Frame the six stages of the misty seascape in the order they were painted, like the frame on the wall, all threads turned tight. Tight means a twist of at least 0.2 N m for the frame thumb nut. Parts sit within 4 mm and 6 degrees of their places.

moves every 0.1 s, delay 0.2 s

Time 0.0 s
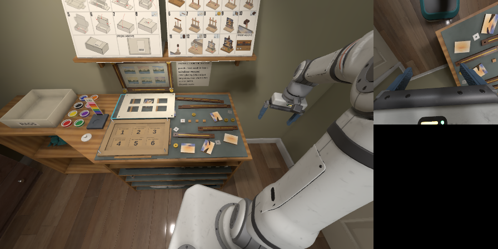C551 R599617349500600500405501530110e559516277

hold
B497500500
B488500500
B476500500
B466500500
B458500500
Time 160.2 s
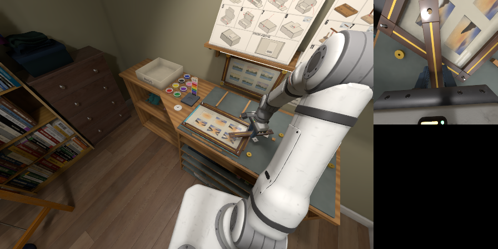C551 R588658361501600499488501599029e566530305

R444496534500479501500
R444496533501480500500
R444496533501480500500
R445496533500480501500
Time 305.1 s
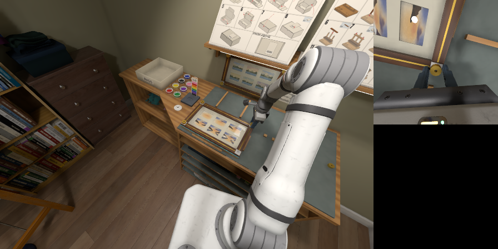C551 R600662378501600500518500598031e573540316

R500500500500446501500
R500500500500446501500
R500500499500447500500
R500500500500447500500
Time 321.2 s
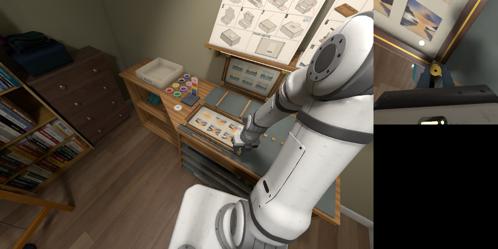C551 R569661334500600500600500498024e557521291

R500500500500500500510
R500500500500500500507
hold
hold
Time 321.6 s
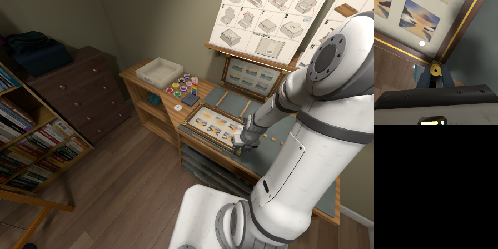C551 R568661334500600500600500496026e557521291

R500500500500487500500
R500500500500463500500
R500500500500447500500
R500500500500442500500
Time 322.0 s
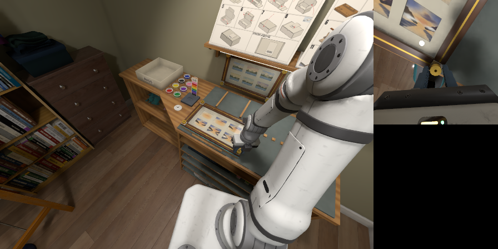C551 R568661334500600500600500504031e557521291

R500500500500442500500
R500500500500442500500
R500499500500441500500
R500499500500441500500
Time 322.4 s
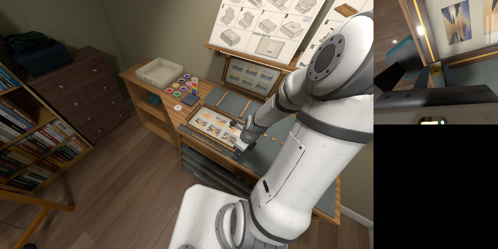C551 R568661334500600500564500577031e557521292

R500500500500442500500
R500500500500442500500
R500500500500441500500
R500500500500441500500
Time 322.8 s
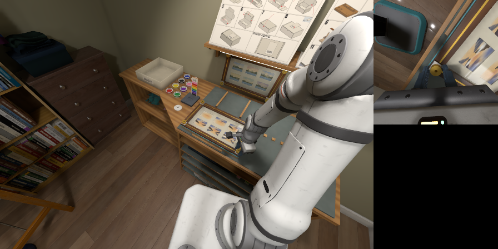C551 R568661334500600500481500598031e557521292

R500500500500442500500
R500500500500442500500
R500500500501441500500
R500500500501441500500
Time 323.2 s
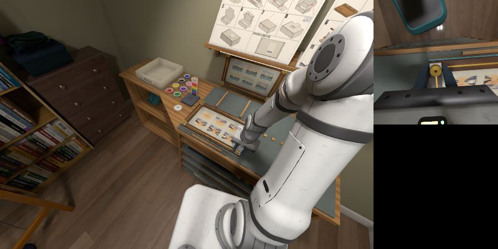C551 R568661334500600500412500548031e557521292

R500499499500441499500
R500499499500442499500
R500500500500442500500
R500500500500442500500
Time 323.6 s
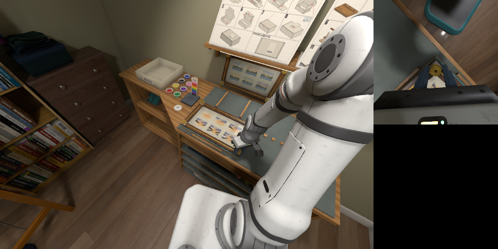C551 R568661334500600500408500462031e557521291

R500500500500441500500
R500500500500441500500
R500500500500442500500
R500500500501442499500
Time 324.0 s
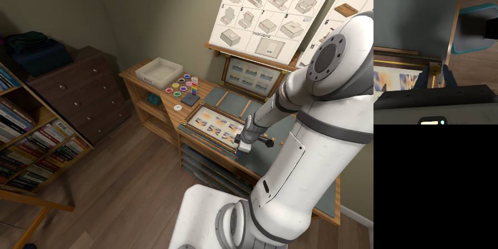C551 R568661334500600500471500404031e557521291

R500500500501441500500
R500499500500441500500
R501500500500455500484
R500500500500478500500
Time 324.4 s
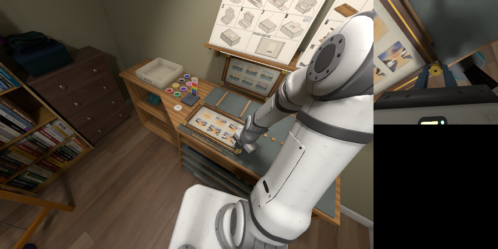C551 R568661334500600500556500417031e557521292

hold
hold
hold
hold
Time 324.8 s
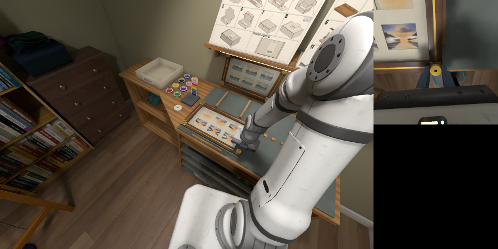C551 R568661334500600500585500447025e557521292

R500500500500514500500
R500500500500537500500
R500500500500553500500
R500500500500558500500
